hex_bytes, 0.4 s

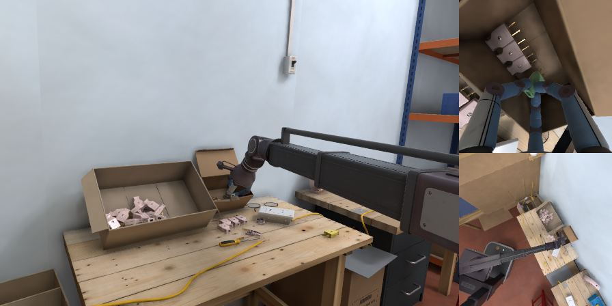R 22 322 1064, -35 78 51, 49 -31 81, 10, tips 0 -17 145, 5 3 143, -14 9 146. Camera 392, 1 16 99, 100 -5 0

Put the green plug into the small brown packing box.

800800800800800800DC180077781087183E83275C88C84B
